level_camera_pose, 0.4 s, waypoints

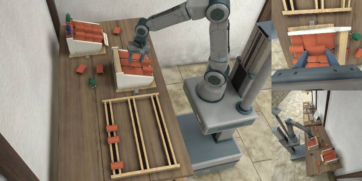R 4 1012 1006, -16 99 -3, -97 -16 -17, 53. Base. Camera 1169, 0 79 62, 100 -1 0
R501753501484599497403484483053 B500500500

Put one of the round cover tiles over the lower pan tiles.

R505760505484599497403484483042
